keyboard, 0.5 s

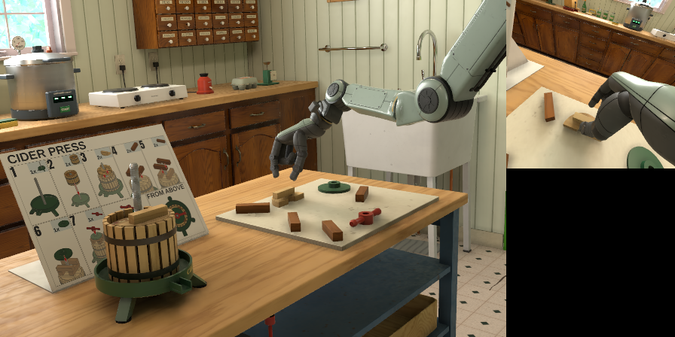R 68 387 1602, -25 93 -28, -74 0 67, 24, tips 19 26 149, 20 86 150, 8 53 89, -13 49 80. Base. Camera 482, -1 23 97, 100 5 0

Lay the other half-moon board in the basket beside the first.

> d10 f13 w20
